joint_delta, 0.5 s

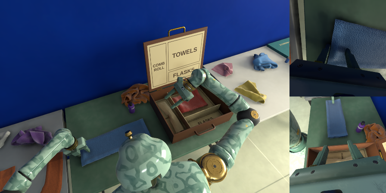R joints 119 73 -81 101 -73 95 -93, 511 -269 211, 7 73 -68, 99 5 16, 58. L joints 116 61 -101 111 125 -92 76, 517 268 17, 1 -15 -99, 0 -99 15, 46. Torso joints 157. Base. Camera 17 48 924, 62 -22 -75, -38 -93 -5

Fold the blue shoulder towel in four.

R500499500499500500500500 L498497497499493500503493 B500500500
